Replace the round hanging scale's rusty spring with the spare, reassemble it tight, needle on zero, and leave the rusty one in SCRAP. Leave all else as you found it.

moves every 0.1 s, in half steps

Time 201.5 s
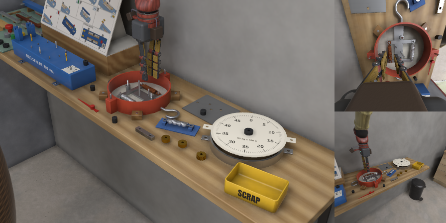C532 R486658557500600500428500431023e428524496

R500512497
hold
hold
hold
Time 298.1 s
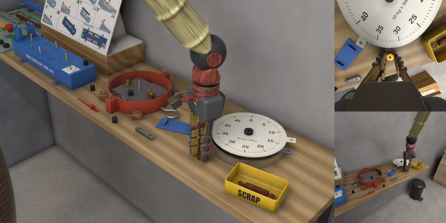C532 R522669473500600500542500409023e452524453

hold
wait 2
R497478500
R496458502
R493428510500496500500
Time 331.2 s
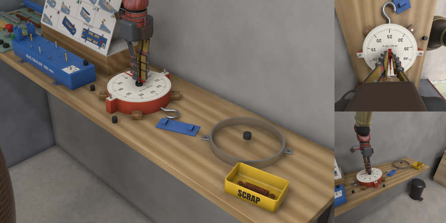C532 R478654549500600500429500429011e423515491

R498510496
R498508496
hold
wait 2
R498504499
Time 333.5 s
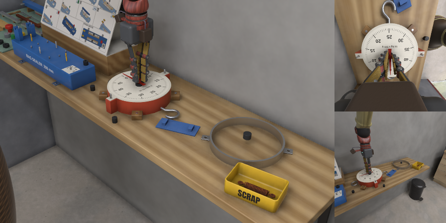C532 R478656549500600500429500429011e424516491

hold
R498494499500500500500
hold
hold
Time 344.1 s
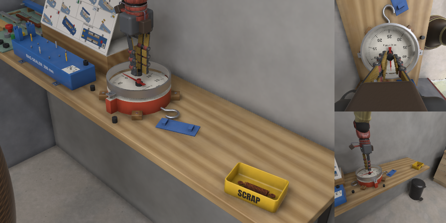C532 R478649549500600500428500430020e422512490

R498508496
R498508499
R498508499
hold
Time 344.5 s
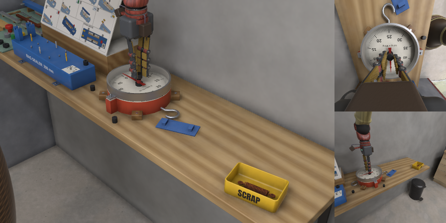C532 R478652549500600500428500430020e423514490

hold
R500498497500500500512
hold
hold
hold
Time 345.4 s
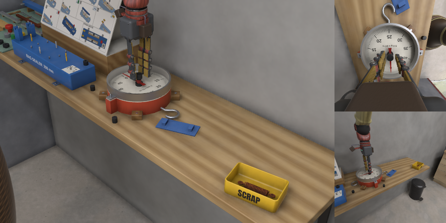C532 R478652549500600500428500430032e423514490

R497478498
R493460500
R474448506
R448452512500498500491
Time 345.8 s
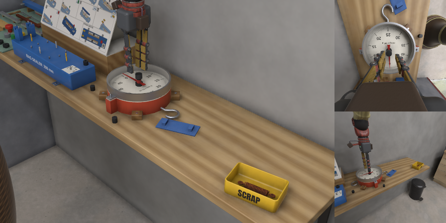C532 R475645550500600500428500430032e420510489

R418464523500496500500
R398482531500494500500
R388498534499494502500
R391512534499494502500
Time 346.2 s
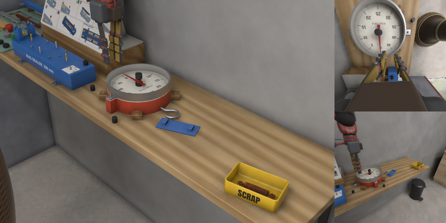C532 R454642556501600500431500427023e409504490

R406536527500494503500
R425560520502494501500
R454574510502494501500
R478570504
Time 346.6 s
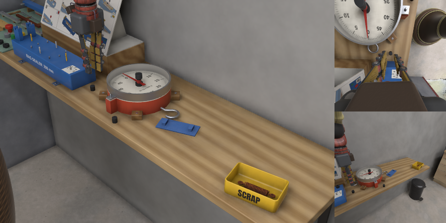C532 R440655561501600499434500425023e404509497

R494550498
R498532496
R501514496
hold
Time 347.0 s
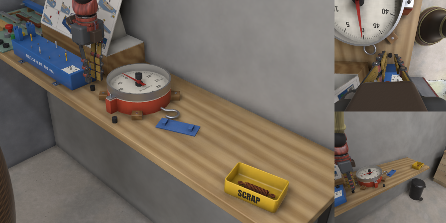C532 R440661561500600500434500425023e405513500

hold
hold
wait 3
R502496497
hold
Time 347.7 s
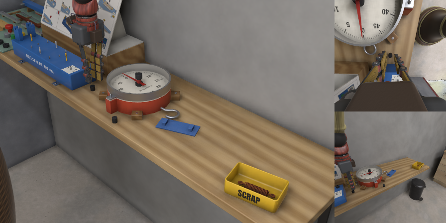C532 R440661561500600500434500425023e405513500

hold
hold
R500510497
R500524497
R501532496
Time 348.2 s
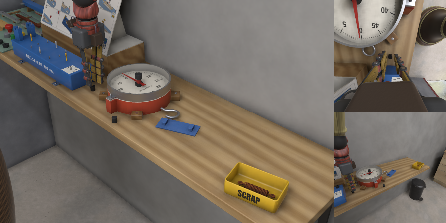C532 R440665561500600500434500425023e406515501

R501528498
R501522496
R500514497
R500506497
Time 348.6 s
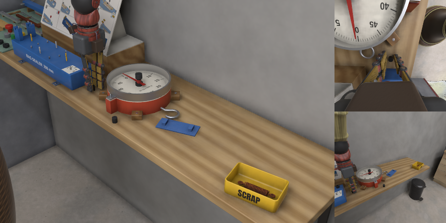C532 R440669561500600500434500425023e407518503

hold
hold
R502496497500500500477
hold
hold
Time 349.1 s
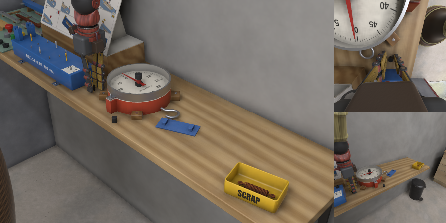C532 R441670561500600500434500425023e407519503

R500498497
hold
hold
hold
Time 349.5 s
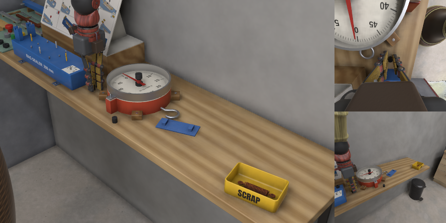C532 R441670561500600500434500425015e407519503

hold
hold
hold
R500480497
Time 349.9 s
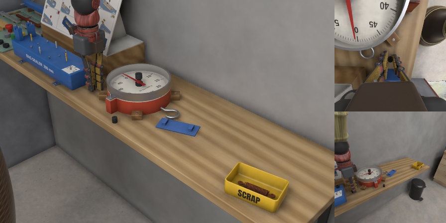C532 R441670561500600500434500425014e407519503

R500460497500498500500
R501430498500490500500
R504410498500482500500
R516398501500470500500
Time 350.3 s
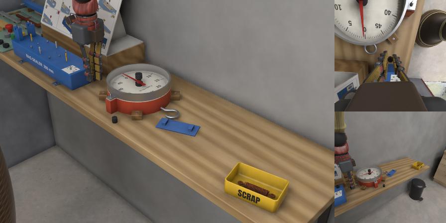C532 R441658561501600500439501420014e405511498

R532400503499462502500
R560418505499458502500
R584440510499456502500
R600470511499456502500
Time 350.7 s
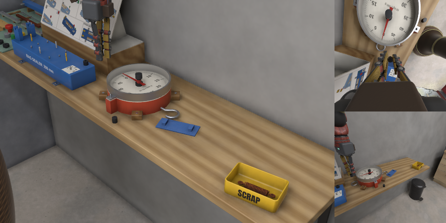C532 R451641562500600500464500407014e407506494

R607488514500456500500
R608496512501456498500
R608496512501456498500
R607496511501456498500
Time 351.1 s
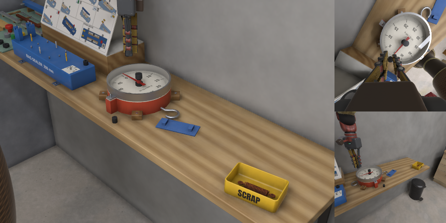C532 R474640565499600499495499400014e418514496

R607500511501456498500
R602512511501458498500
R592526511501462498500
R566540507501472498500
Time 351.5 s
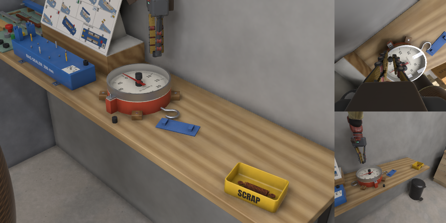C532 R495643568499600499525499403014e430527499

R539546503501484498500
R514538500
R503524500501498498500
R498510499
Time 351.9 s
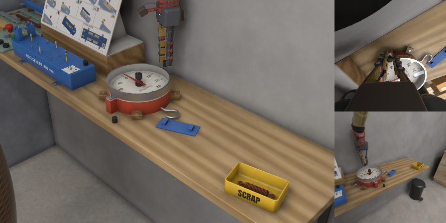C532 R501651569500600499532499405014e434534501

hold
hold
hold
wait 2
R496496499
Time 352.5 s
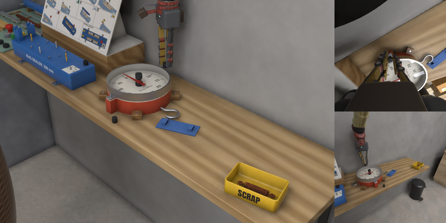C532 R500652569500600499532500405014e435535501

hold
hold
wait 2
R498498496
R498502496
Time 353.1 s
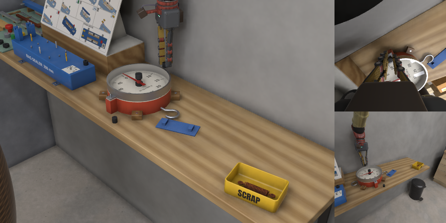C532 R500652569500600499532500405014e434535501

R497506498
R498508499
R498508499
R500508497
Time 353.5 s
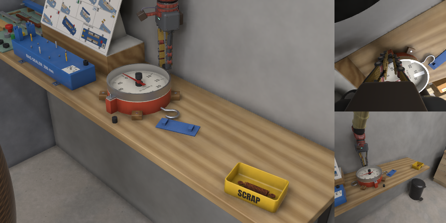C532 R500654569500600499532499405014e435536502

R498508496
R498508496
R498504499
hold
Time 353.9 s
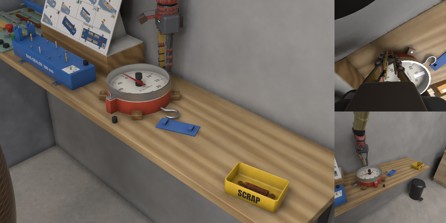C532 R500656569500600500532500405014e435537502

hold
R497504498
R497510498
R497516498
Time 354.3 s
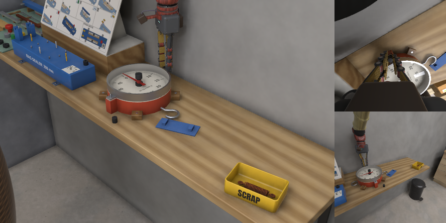C532 R500656569500600500532500405014e435537502

R498520496
hold
hold
hold
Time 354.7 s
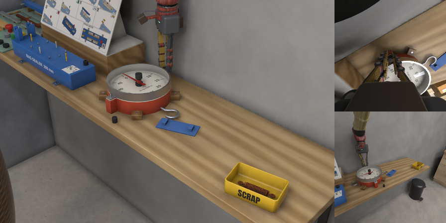C532 R500657569500600500532500405014e436539502

R497512498
R497506498
R497500498
R497494498
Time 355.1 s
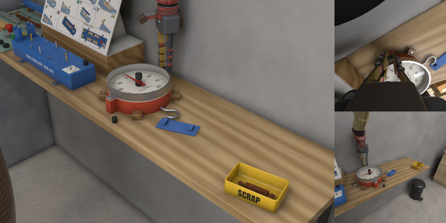C532 R500657569500600499532499405014e435538502

hold
hold
hold
hold
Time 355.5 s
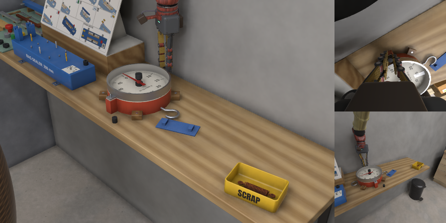C532 R500657569500600500532500405014e435537502

hold
R497494498500500500510
R497494498500500500509
hold
hold
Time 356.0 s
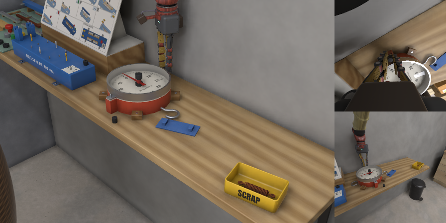C532 R500656569500600500532500405018e435537502

hold
hold
hold
R500496497
hold
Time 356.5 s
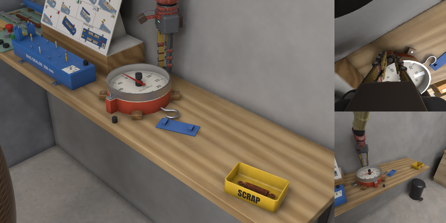C532 R500656569500600499532500405023e435537502

hold
hold
R498478499
R496460495
R487446481503496500500
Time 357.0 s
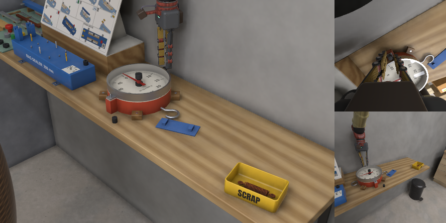C532 R500651569500600500532500405023e434534501

R471452458500490500500
R452464432500476500500
R439478413499464502500
R430490402499458502500
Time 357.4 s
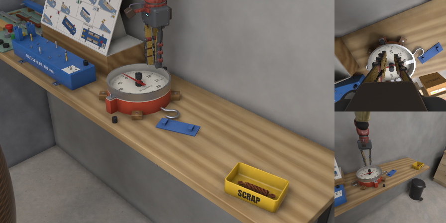C532 R490646554500600500549500413023e428519493

R430494402499456502500
R430498402499454502500
R430498402499454502500
R430498402499456502500
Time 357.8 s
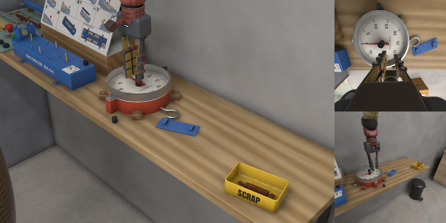C532 R475646534501600501575500433023e420506482

R431502403499456502500
R435518408499456502500
R441538417499458502500
R458554441499468502500
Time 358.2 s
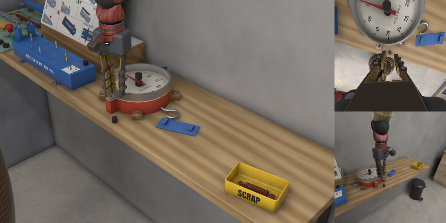C532 R463651517500600501591500459023e414499473

R477560467499480502500
R490550486
R496534495500498500500
R500512497
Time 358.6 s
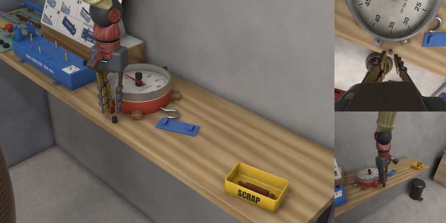C532 R461661514500600500593501464023e417504475

hold
R497496498
hold
hold
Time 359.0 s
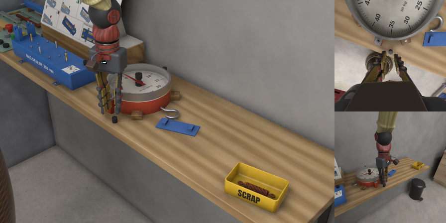C532 R461661514500600501593500464023e417504475

hold
R501498498
hold
hold
hold
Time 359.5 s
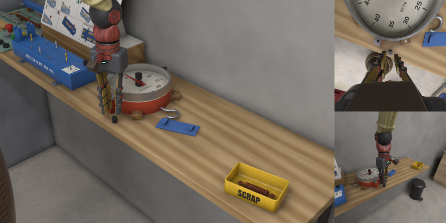C532 R461661514500600501593501464023e417504475

R501510498
R501524498
R500532497
R500528497
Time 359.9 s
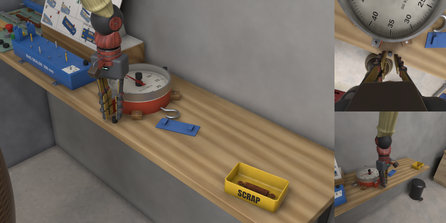C532 R461666514499600500593501464023e419507477

R500524497
R500516497
R498506499
hold
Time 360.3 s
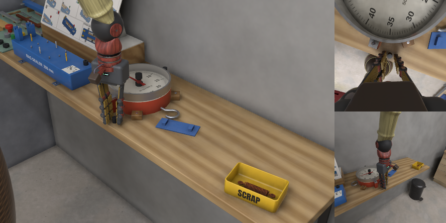C532 R461670514500600501593501464023e421510478

hold
R498498499500500500477
hold
hold
hold
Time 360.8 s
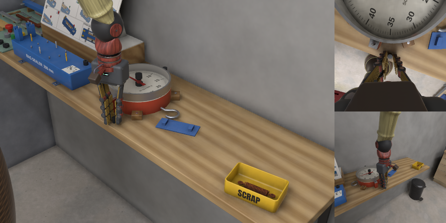C532 R461670514500600500593501464015e421510478

hold
hold
hold
hold
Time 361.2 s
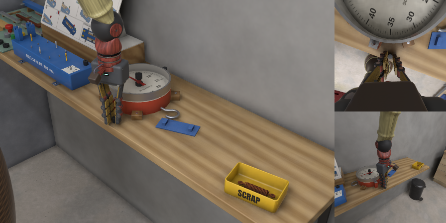C532 R461670514500600500593501464014e421510478

hold
hold
R500478497
R500458497
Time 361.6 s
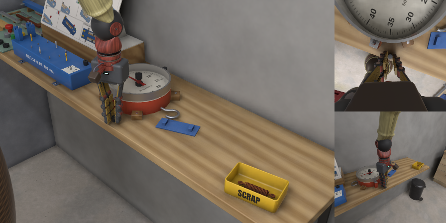C532 R461668514500600501593500464014e421510478

R500430500
R498412503
R495404514
R492412526
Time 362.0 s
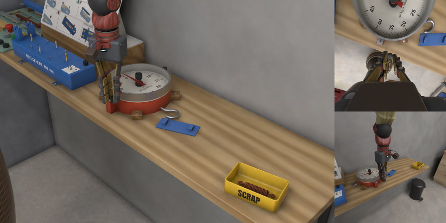C532 R461651515500600501593500464014e414500473

R486440544
R484472555
R485510553
R489530541500500500500
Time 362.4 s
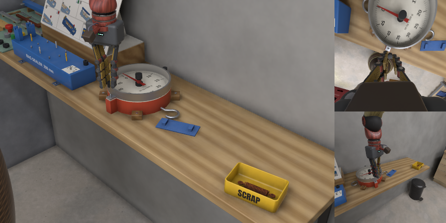C532 R458647526500600500593500464014e410498476

R492532521
R497524505
R498510499
hold
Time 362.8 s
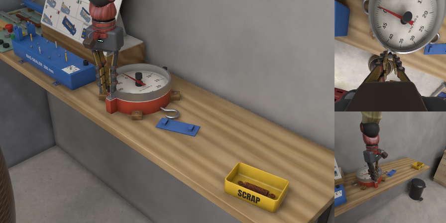C532 R457652528500600500593500464014e412501479

hold
hold
hold
R500500497
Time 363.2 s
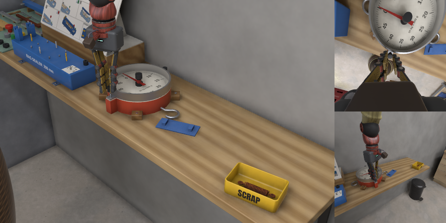C532 R457652528500600500593500464014e412502479

R500502497
R500504497
R500506497
R500508497
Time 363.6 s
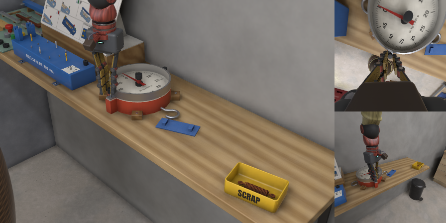C532 R457654528500600500593500464014e412502480

R500510497
R500510497
R500510497
R498506499
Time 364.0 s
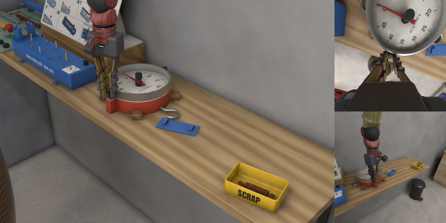C532 R458656528500600500593500464014e413504481

R498502499
hold
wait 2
R500504497
R500510497
